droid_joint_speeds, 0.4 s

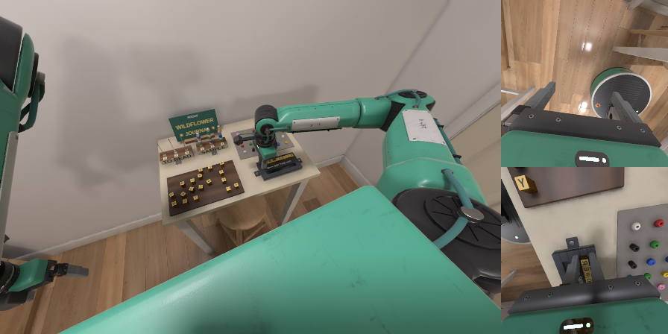R joints 77 56 -90 121 -102 84 -20, 477 -246 34, 0 0 -100, 100 -8 0, 20. L joints 116 -14 134 135 97 47 67, 344 420 33, 0 0 -100, 0 -100 0, 110. Torso joints 559. Base. Head -24 53. Camera 122 -32 561, 54 -25 -80, -41 -91 0

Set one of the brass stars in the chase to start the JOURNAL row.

[0.09, -0.04, 0.07, 0.01, 0.12, 0.11, 0.03, 0.82, 0.00, 0.00, 0.00, 0.00, 0.00, 0.00, 0.00, 0.00, 0.000, 0.000, 0.000, 0.000, 0.00, 0.00]
